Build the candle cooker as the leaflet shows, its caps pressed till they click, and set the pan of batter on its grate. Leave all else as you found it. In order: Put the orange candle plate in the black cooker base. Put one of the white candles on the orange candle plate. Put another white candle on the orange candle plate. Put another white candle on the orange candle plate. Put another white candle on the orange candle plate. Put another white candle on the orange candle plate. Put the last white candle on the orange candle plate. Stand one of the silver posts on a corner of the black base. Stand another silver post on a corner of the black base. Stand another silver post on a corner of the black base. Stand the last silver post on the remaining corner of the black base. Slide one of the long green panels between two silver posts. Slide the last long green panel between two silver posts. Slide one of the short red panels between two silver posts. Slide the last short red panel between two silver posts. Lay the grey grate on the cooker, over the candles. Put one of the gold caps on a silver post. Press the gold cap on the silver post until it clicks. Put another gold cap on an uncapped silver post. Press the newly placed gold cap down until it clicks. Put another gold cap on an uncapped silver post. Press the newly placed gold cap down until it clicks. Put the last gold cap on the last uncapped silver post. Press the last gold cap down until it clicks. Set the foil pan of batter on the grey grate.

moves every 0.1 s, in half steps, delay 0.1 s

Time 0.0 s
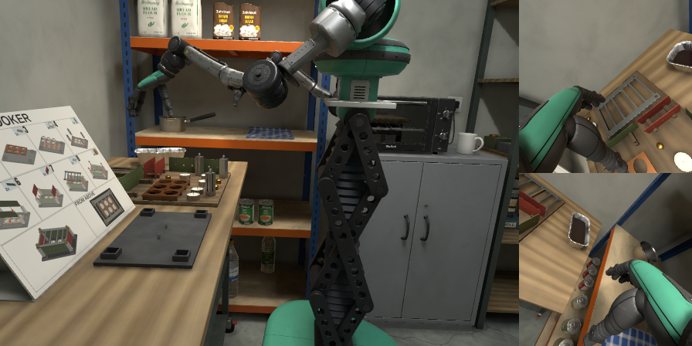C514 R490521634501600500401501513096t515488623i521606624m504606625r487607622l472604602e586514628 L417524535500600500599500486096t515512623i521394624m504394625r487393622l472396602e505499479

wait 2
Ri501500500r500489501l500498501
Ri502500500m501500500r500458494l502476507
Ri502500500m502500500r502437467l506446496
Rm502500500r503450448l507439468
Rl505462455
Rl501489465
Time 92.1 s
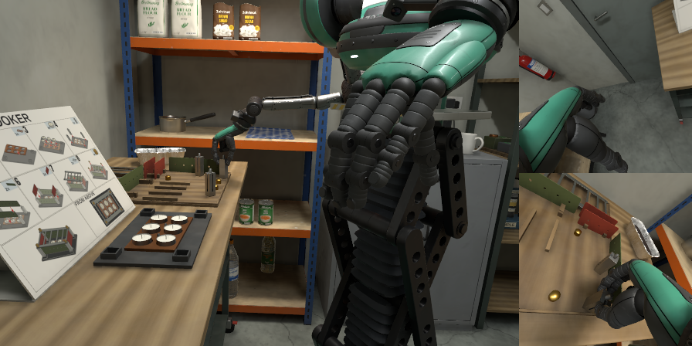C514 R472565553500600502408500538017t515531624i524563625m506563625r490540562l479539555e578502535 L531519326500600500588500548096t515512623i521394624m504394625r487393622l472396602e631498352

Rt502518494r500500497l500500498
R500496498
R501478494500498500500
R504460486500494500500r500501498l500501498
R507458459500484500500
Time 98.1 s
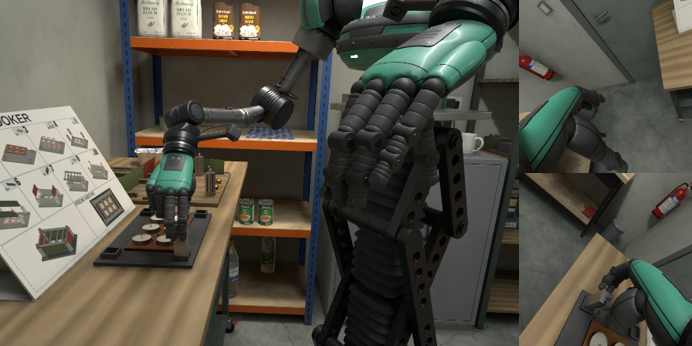C514 R469566403499600500500500400034t515522624i524571625m507571625r490541559l478540554e510514497 L531519326500600500588500548096t515512623i521394624m504394625r487393622l472396602e631498352

Rr500499505
Rr500499505l500500502
Rr500500502l500500502
Rr500500502
Rl500500502
R500494500
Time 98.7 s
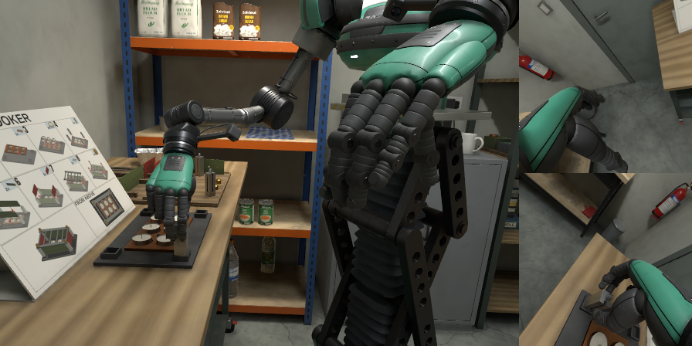C514 R469566403499600500500500400034t515522624i524571625m507571625r490540565l478539558e510514497 L531519326500600500588500548096t515512623i521394624m504394625r487393622l472396602e631498352

R502472502
R499450508500502500500t500503500i500497500m500497500
R492438531500512498500t501510498i499495499m500495498r500500499l501500499
R486440561500522498500t500502500i500498500m500498500r500500501l501500500e512500550
R479460586500530500500t501510498i499495499m500495499r500500499l501500499
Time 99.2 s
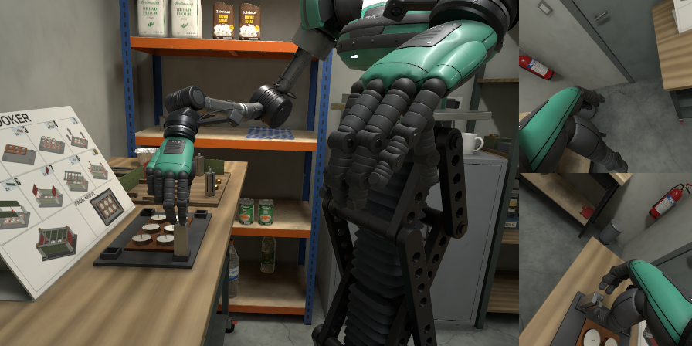C514 R467555407499600500494500400025t515528624i524568625m507568624r490540566l479539559e510513504 L531519326500600500588500548096t515512623i521394624m504394625r487393622l472396602e631498352

R475482600500536500500t500497501i500501501m500501501r500500501l500500501
R472496605500540500500i500501500
R472500605500540500500
R472502605502540498500
R472502603502540498500
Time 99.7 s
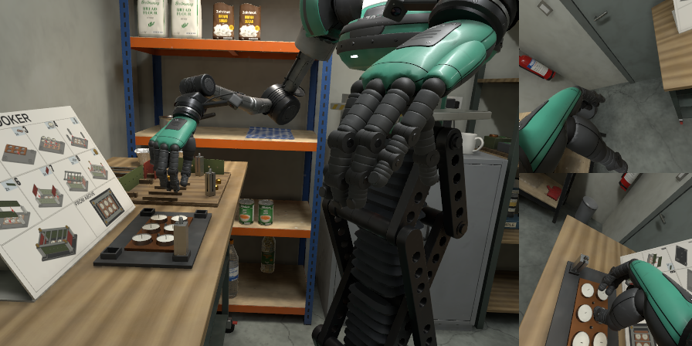C514 R460551434499600499460499408027t515526624i523568625m507568625r490540567l479539560e520512525 L531519326500600500588500548096t515512623i521394624m504394625r487393622l472396602e631498352

R474502604502538500500e546488552
R476502604502538500500
R478500604500540500500
R480500604500540500500
R482502605502538500500
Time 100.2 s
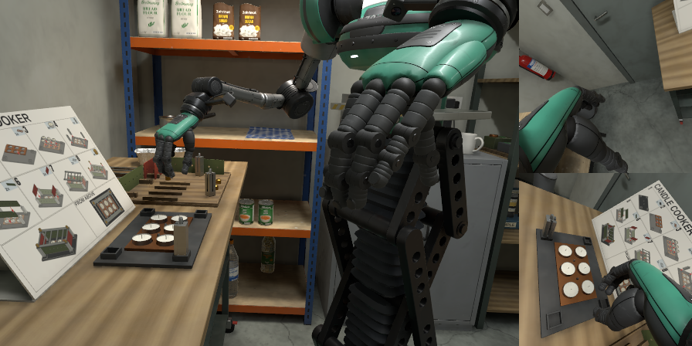C514 R453551462499600500430499429028t515526625i524568625m507569625r490540567l479539560e533508538 L531519326500600500588500548096t515512623i521394624m504394625r487393622l472396602e631498352

R484502603502538498500
R488502603502540498500
R490500604502540500500
R492500604502540500500
R494502604500540498500
